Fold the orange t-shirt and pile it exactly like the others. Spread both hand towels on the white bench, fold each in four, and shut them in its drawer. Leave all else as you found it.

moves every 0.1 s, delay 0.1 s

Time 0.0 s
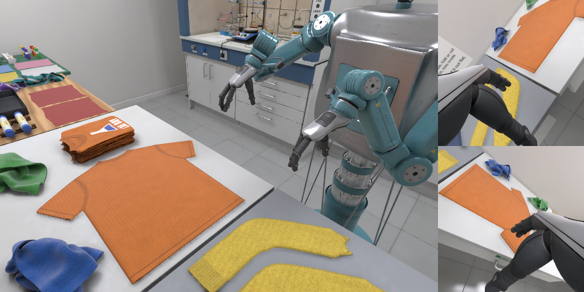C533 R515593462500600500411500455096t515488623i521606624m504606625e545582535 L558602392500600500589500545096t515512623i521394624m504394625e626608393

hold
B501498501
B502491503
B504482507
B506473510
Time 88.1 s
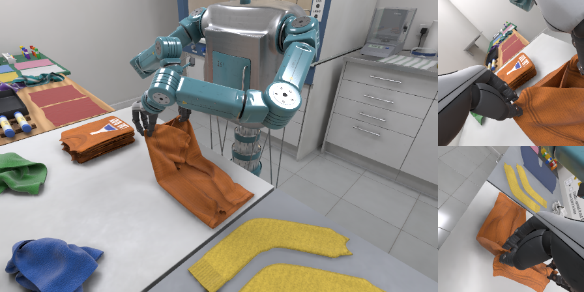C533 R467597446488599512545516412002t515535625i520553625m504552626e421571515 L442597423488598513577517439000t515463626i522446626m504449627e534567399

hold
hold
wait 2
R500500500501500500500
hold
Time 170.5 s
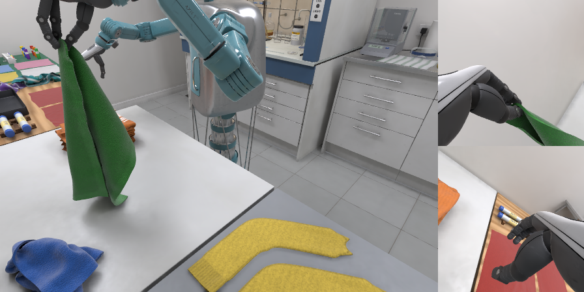C533 R356588534492600497409491459060t516509624i521584625m504585625e401555615 L419526385453587484583549527000t515464625i522450625m504451626e509549404

hold
hold
hold
hold
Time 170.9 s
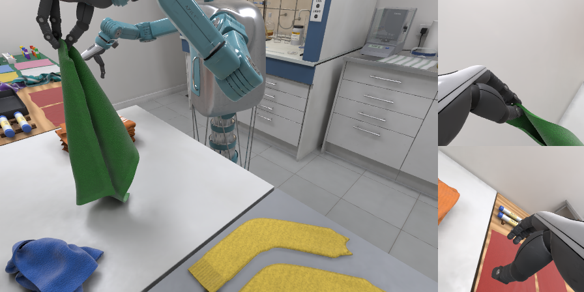C533 R356588534492600497409491459060t516509624i521584625m504585625e401555615 L419526385453587484583549527000t515464625i522450625m504451626e509549404

hold
hold
hold
hold
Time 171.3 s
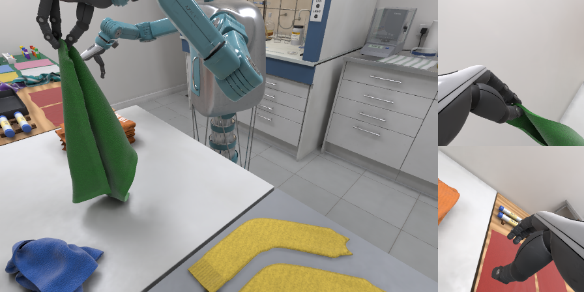C533 R356588534492600497409491459060t516509624i521584625m504585625e401555615 L419526385453587484583549527000t515464625i522450625m504451626e509549404

hold
hold
hold
hold
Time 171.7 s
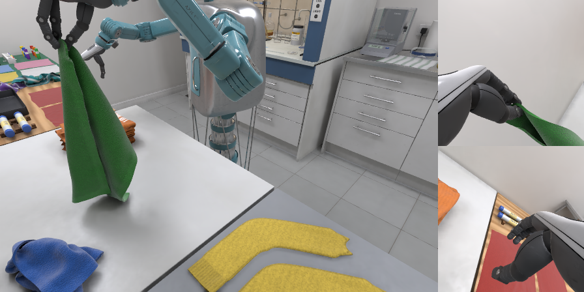C533 R356588534492600497409491459060t516509624i521584625m504585625e401555615 L419526385453587484583549527000t515464625i522450625m504451626e509549404

hold
hold
hold
hold
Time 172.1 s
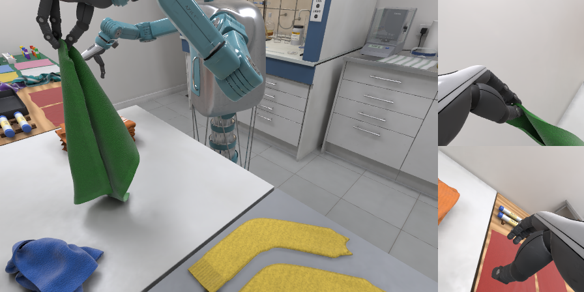C533 R356588534492600497409491459060t516509624i521584625m504585625e401555615 L419526385453587484583549527000t515464625i522450625m504451626e509549404

hold
hold
hold
hold
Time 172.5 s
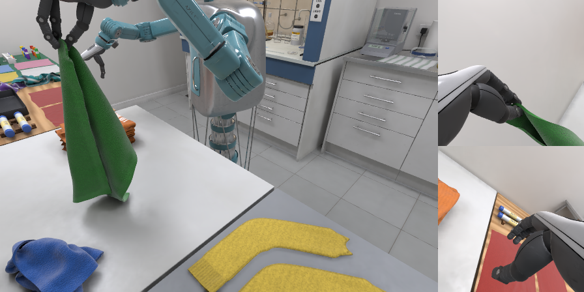C533 R356588534492600497409491459060t516509625i521584625m504585625e401555615 L419526385453587484583549527000t515464625i522450625m504451626e509549404

hold
hold
hold
hold
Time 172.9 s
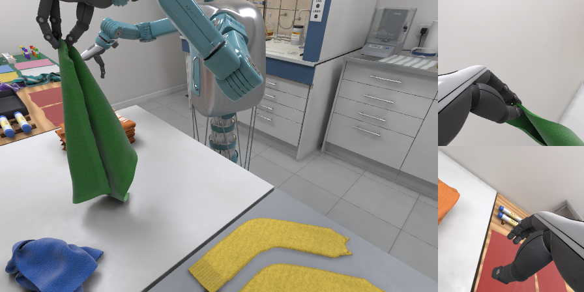C533 R356588534492600497409491459060t516509624i521584625m504585625e401555615 L419526385453587484583549527000t515464625i522450625m504451626e509549404

hold
hold
hold
hold
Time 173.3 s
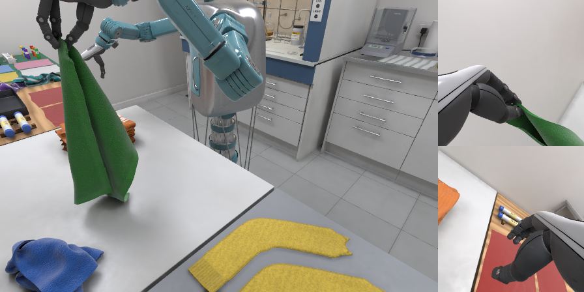C533 R356588534492600497409491459060t516509624i521584625m504585625e401555615 L419526385453587484583549527000t515464625i522450625m504451626e509549404

hold
hold
hold
hold
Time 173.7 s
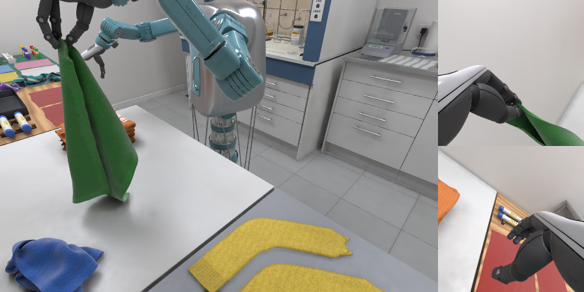C533 R356588534492600497409491459060t516509624i521584625m504585625e401555615 L419526385453587484583549527000t515464625i522450625m504451626e509549404

hold
hold
R503499504499499502500 L507498502
R507498509497497504500 L514496505500499500500
R511497514496496506500 L520495509
